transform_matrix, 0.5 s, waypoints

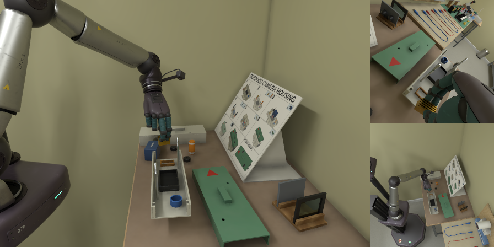R 365 335 130, 0 1 -100, 48 -88 -1, 12, tips 15 34 124, 24 61 125, 6 61 125, -10 42 56, -22 41 51. Base. Camera 577 -389 455, -18 92 -35, 98 19 0
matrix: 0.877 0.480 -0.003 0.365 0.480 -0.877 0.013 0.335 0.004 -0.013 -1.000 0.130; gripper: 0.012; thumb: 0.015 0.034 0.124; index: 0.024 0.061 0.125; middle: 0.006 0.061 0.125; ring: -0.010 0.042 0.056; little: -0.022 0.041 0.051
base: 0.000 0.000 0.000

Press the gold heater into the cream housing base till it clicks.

matrix: 0.960 0.279 -0.004 0.388 0.279 -0.960 0.013 0.290 0.000 -0.014 -1.000 0.102; gripper: 0.000; thumb: 0.018 0.059 0.112; index: 0.022 0.047 0.120; middle: 0.006 0.048 0.119; ring: -0.010 0.043 0.056; little: -0.021 0.041 0.051
